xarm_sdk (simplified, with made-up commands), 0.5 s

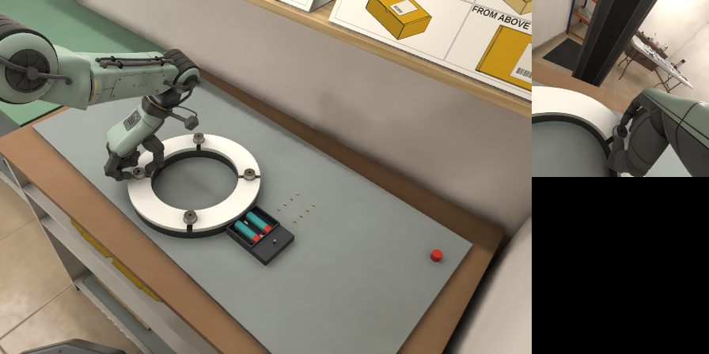R 483 96 808, 0 1 -100, -94 33 0, 16, tips 22 32 129, 23 80 130, 8 52 89, -14 48 79. Base. Camera 168 -549 1510, 53 45 -72, 68 -73 5
arm.set_servo_cartesian([483.1, 96.0, 807.7, -180.0, 0.6, -109.3])
arm.set_gripper_position(115)
arm.move_thumb(22.0, 31.6, 128.6)
arm.move_index(23.2, 80.2, 130.5)
arm.move_middle(8.2, 52.4, 89.4)
arm.move_ring(-13.6, 48.3, 79.3)
base.move(0.0, 0.0, 0.0)

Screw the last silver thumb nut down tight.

arm.set_servo_cartesian([482.2, 95.5, 808.4, -180.0, 0.2, -104.6])
arm.set_gripper_position(118)
arm.move_thumb(22.0, 30.9, 128.6)
arm.move_middle(8.2, 52.4, 89.5)
arm.move_ring(-13.6, 48.8, 78.7)
